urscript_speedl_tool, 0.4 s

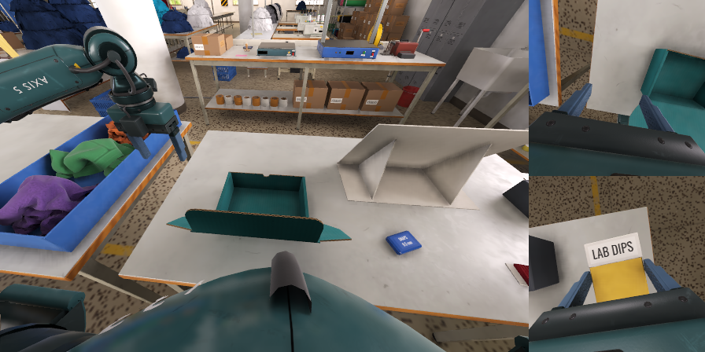R 828 389 107, 41 91 -1, -2 -1 -100, 91. L -247 268 344, 0 100 0, 99 0 -10, 85. Base. Head 6 45. Camera 1287, 0 71 71, 100 0 0

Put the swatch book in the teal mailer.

speedl(in_tool([-0.184, -0.058, -0.119, 0.16, -0.01, -0.36]), a=5) # right
rq_move(63) # right
speedl(in_tool([0.000, 0.000, 0.000, 0.00, 0.00, 0.00]), a=5) # left
rq_move(58) # left
set_base([0.000, 0.000, 0.000])
set_head([0.00, 0.00])
